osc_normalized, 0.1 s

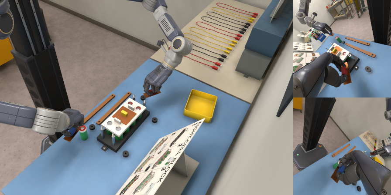R 330 -211 120, 0 0 -100, -36 93 0, 18, tips 16 29 124, 23 59 124, 6 66 126, -10 43 56, -22 42 51. L 470 147 127, 0 1 -100, 38 92 1, 18, tips 14 -30 124, 24 -67 126, 6 -60 124, -10 -43 56, -22 -42 51. Base. Camera 829 -519 889, -34 59 -73, 83 55 5

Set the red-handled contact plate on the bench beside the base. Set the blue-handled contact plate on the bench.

[-0.045, -0.061, -0.100, 0.004, 0.004, -0.153, 0.93, 0.000, 0.000, 0.000, 0.000, 0.000, 0.000, 0.000, 0.000, 0.000, 0.000, 0.000, 0.000, 0.000, 0.000, 0.000, 0.021, 0.045, -0.111, -0.002, 0.000, 0.154, 0.93, 0.000, 0.000, 0.000, 0.000, 0.000, 0.000, 0.000, 0.000, 0.000, 0.000, 0.000, 0.000, 0.000, 0.000, 0.000, 0.000, 0.000, 0.000]
